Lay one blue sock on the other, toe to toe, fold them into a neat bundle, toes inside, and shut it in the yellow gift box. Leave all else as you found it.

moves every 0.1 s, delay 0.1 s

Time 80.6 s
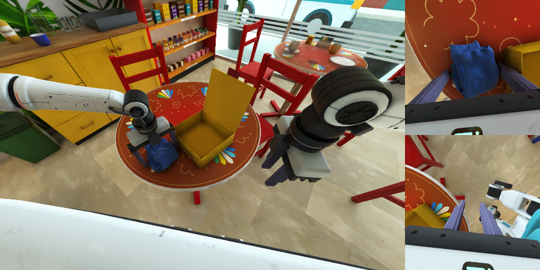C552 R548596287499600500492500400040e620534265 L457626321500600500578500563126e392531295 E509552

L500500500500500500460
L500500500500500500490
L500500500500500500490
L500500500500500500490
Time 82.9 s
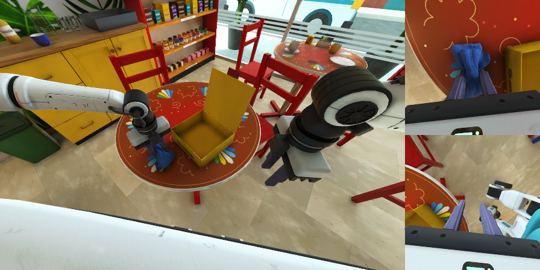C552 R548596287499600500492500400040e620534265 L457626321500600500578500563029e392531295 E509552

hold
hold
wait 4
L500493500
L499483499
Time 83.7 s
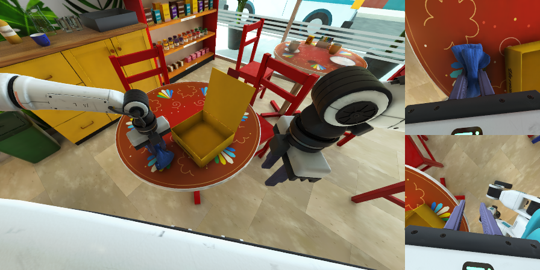C552 R548596287499600500492500400040e620534265 L457626321500600500578500563024e392531295 E509552

L500469499
L501457500
L504454502500499501500e499478496
L510457504
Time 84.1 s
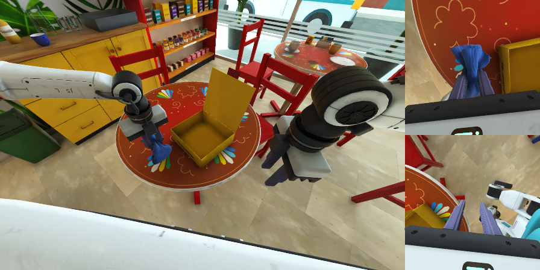C552 R548596287500600500492500400040e620534265 L458608321500600500577500563024e390524293 E509552

L521467509
L532479514500499500500
L542490519
L549497521500499500500
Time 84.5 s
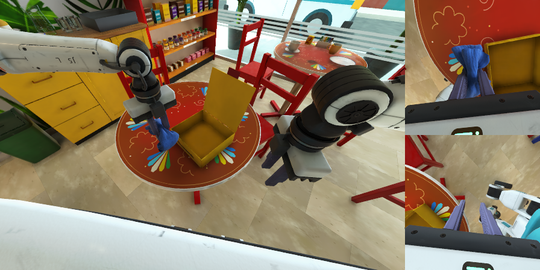C552 R548595287500600500492500400040e620533265 L468598325500600500577500564024e397519297 E509552

L551500523500498500500
L550501522
L545506520501499499500
L538514517501499499500e538505510
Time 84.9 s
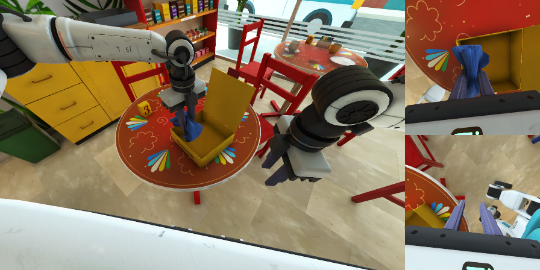C552 R548595287500600500492500400040e620533265 L490598335499600499575501566024e419518307 E509552

L525526512e527510507
L514535508e517519506
L505541504e507522504
L501541501
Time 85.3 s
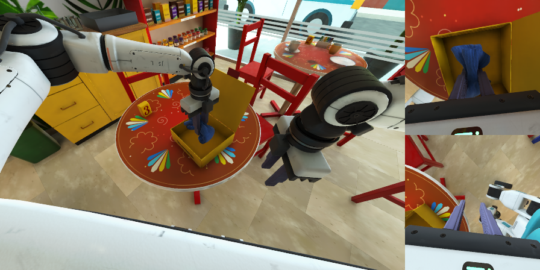C552 R548596287500600500493500400040e620534265 L500613339500600499575501566024e433526312 E509552

L500533500
L500523500
L500514501
L500509500
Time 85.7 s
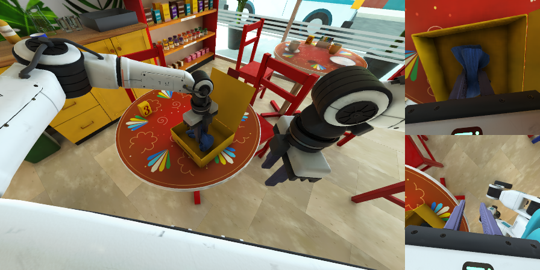C552 R548596287499600500493500400040e620534265 L500623339500600500575500566024e434531312 E509552

hold
hold
L499501500500499500500
hold
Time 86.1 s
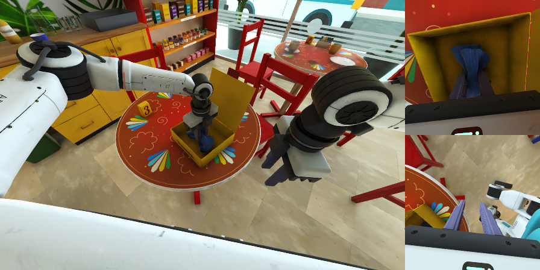C552 R548596287499600500492500400040e620534265 L500625339500600500575500567024e434532312 E509552

hold
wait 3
L500500500500501500540
L500499500500501500540
L500493501500500500540
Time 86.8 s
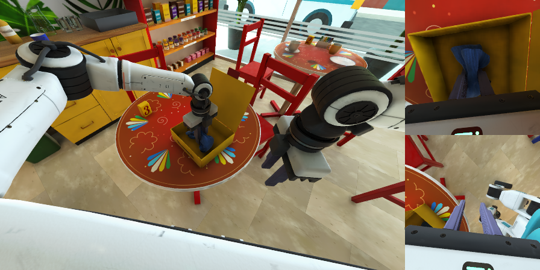C552 R548596287499600500492500400040e620534265 L500624339500600500575500566024e434532312 E509552

L500484501500500500540
L500470500500500500540
L500459500500500500540
L502453502500501498540
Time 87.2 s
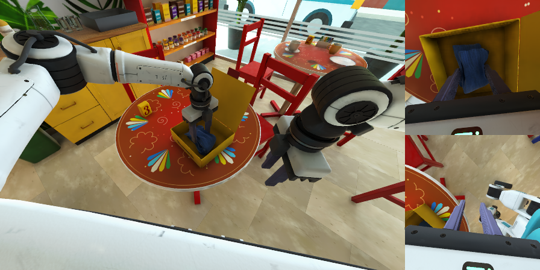C552 R548596287499600500492500400040e620534265 L499613340500600501575500566064e432526312 E509552

L504452504501502495536
L508451509502503489500
L513449514503505484525
L516448518503506479500
